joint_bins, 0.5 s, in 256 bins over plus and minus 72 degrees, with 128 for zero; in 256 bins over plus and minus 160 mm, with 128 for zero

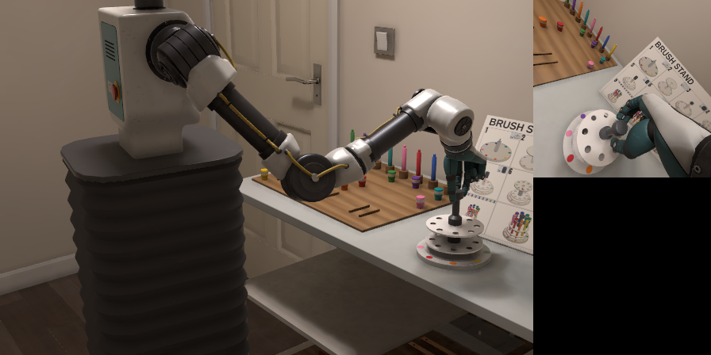R joints 33 22 85 39 -86 -29, 573 -324 154, 0 -1 -100, 86 51 0, 35, tips 15 22 125, 24 72 126, 7 71 125, -10 41 66, -22 40 59. Torso joints 402. Base. Camera -415 -1450 691, 40 86 -32, 90 -43 -3

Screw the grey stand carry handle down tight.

158 127 81 146 100 50 92 128 128 128 128 128 128 128 128 128 128 127 128 128 128 128 128 128 128 128
